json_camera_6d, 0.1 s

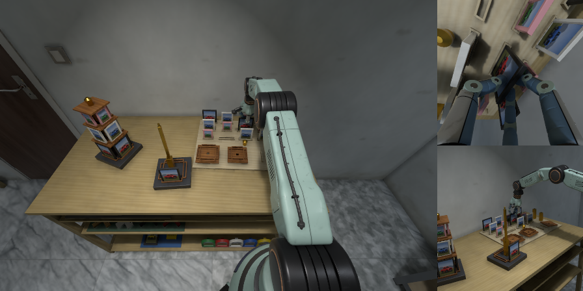R 158 -156 1039, 1 44 90, 4 -90 44, 15, tips 0 -15 147, 13 8 147, -13 8 147. Base. Head -34 47. Camera 764, 0 -68 -73
{"arm": {"position": [0.158, -0.156, 1.039], "rotation": [-0.999, -0.031, 0.027, 0.040, -0.897, 0.441], "gripper": 0.015, "thumb": [0.000, -0.015, 0.147], "index": [0.013, 0.008, 0.147], "middle": [-0.013, 0.008, 0.147]}, "base": [0.000, 0.000, 0.000], "head": [-0.593, 0.826]}

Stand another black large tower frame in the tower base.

{"arm": {"position": [0.158, -0.156, 1.039], "rotation": [-0.999, -0.031, 0.027, 0.040, -0.897, 0.441], "gripper": 0.000, "thumb": [0.000, -0.017, 0.147], "index": [0.007, 0.004, 0.146], "middle": [-0.008, 0.004, 0.146]}, "base": [0.000, 0.000, 0.000], "head": [-0.592, 0.826]}
